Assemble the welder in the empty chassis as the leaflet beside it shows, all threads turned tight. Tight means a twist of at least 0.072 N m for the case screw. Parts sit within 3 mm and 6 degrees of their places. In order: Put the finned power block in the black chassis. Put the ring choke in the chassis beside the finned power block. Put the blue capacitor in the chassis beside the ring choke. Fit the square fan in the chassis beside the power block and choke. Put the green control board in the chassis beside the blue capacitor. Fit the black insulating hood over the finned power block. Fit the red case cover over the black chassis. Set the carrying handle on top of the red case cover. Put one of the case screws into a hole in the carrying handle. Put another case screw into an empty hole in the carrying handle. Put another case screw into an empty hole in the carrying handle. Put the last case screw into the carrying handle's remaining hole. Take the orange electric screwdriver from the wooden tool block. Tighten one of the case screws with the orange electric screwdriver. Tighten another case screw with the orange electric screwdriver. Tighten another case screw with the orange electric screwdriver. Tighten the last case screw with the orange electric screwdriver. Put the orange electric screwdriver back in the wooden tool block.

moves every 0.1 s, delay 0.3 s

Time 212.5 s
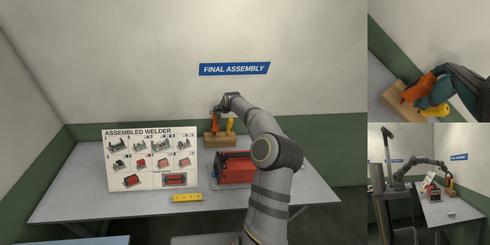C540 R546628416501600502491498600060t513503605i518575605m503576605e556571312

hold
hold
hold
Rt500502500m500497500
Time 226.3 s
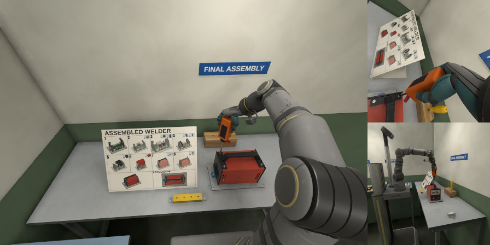C540 R546601369503600500426502568036t516516605i518565605m504565606e548550278

R498487483499486500500
R499489479499485500500
R501493476500484501500
R502498476500483501500
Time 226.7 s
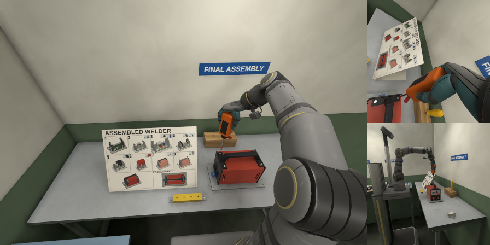C540 R545594367503600501422501562036t515516605i518565605m504564606e547549277

R504503477499483500500
R505507479499484500500
R504511482499486500500
R503513486499487500500
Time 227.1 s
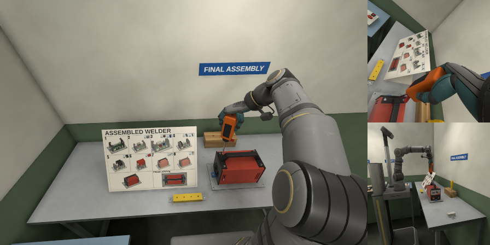C540 R545591359502600501411501546036t515516605i518565605m504564606e545549275

R502515491499490500500
R502515495500493500500
R501510498
hold
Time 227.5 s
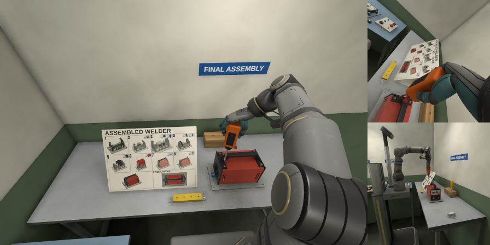C540 R546595353502600501404502529036t515516605i518565605m504564606e544549274

hold
hold
hold
hold
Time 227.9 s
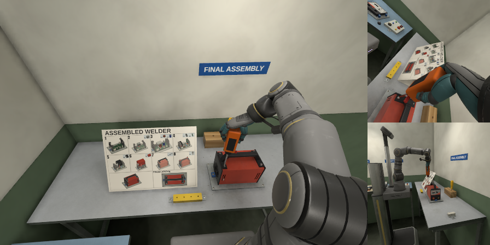C540 R546599351502600501403501523036t515516605i518565605m504564606e544549275

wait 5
R501500501499498500500
R502501501499496500500
R502502502499496500500
R501502501499496500500
R500502501
R500502500
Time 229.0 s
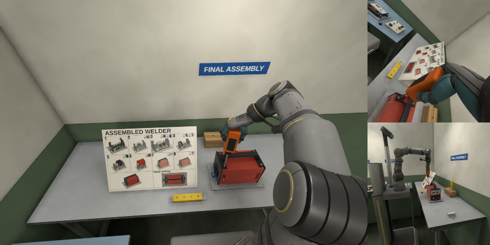C540 R546599351502600500402502521036t515516605i518565605m504564606e546549276

hold
hold
hold
hold
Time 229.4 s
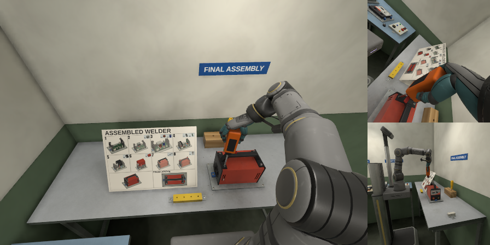C540 R547600352502600500402502517036t515516605i517565605m504564606e547549277

hold
hold
hold
hold
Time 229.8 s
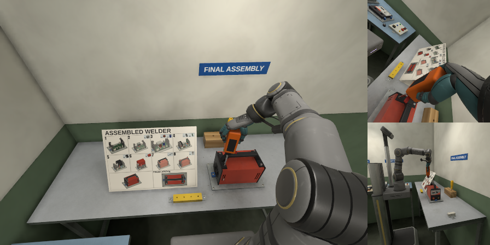C540 R547600351502600500402502517036t515516605i517565605m504564606e547549277

hold
R501498501
R501496501
R500495501
R500496500
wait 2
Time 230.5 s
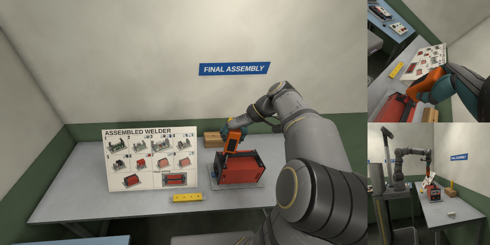C540 R547600352502600500402502517036t515516605i517565605m504564606e547549277

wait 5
R500500500501500501500
R500501500t502529490m500487496
R500502500
hold
hold
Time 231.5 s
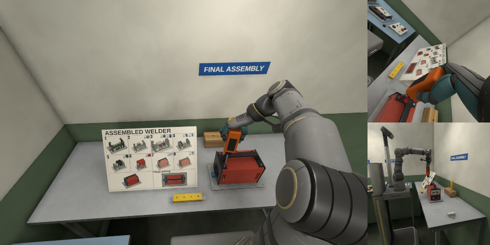C540 R547599351502600500402502517036t515516605i517565605m504564606e547549276

R500500501
hold
hold
hold
hold
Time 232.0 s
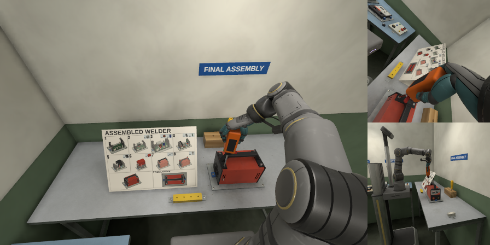C540 R547600352501600501402501517036t516516605i517565605m503564606e547549276

hold
hold
hold
hold
R501500500
